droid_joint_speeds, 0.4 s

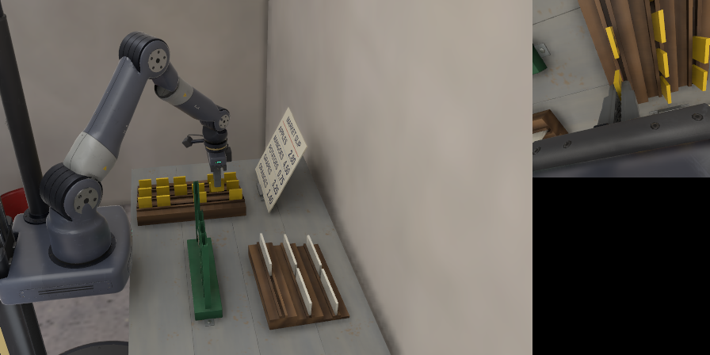R joints -39 48 85 0 46 38, 433 298 118, 0 0 -100, -2 100 0, 5. Torso joints 533. Base. Camera 295 -1202 1135, 16 82 -55, 98 -18 2

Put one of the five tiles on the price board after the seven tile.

[0.27, -0.65, 0.37, -0.02, 0.28, -0.92, 1.00, 0.000, 0.000, 0.000, 0.000]
